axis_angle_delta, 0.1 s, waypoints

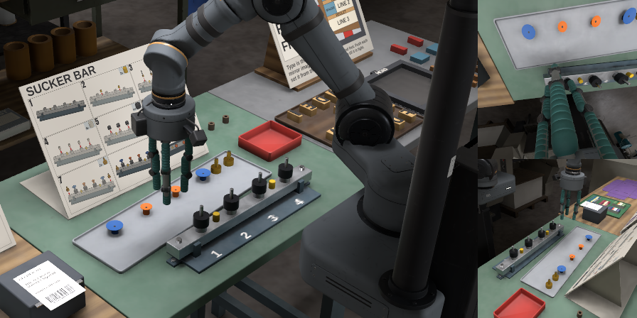R 498 146 136, -1 -1 -100, 61 -79 0, 49. Camera -468 1065 1046, 55 -64 -53, -74 -67 5

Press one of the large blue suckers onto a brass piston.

position: 4.2 2.8 -0.7; rotation: 0.25 -0.20 -0.95 1.6
